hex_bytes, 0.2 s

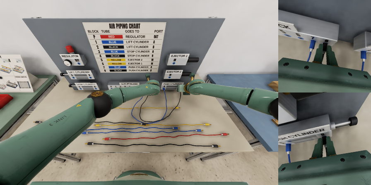R 317 508 509, -1 74 68, 100 0 1, 12. L 71 510 505, -1 74 67, 100 1 1, 12. Base. Head 0 47. Camera 1385, 0 73 68, 100 0 0

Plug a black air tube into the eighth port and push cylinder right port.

8008008008047F8802C538007FF8007F4802802C5C7FB8007FF800800
